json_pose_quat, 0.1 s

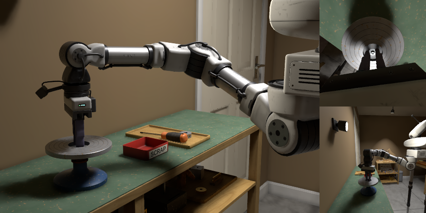R 726 215 110, 1 1 -100, 88 -48 0, 16. Base. Camera -30 855 405, 60 -78 -21, -79 -61 -1
{"arm": {"position": [0.726, 0.215, 0.110], "rotation": [0.001, -0.860, -0.511, -0.004], "gripper": 0.016}, "base": [0.000, 0.000, 0.000]}

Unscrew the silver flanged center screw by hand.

{"arm": {"position": [0.726, 0.215, 0.111], "rotation": [0.004, -0.964, -0.267, -0.004]}}
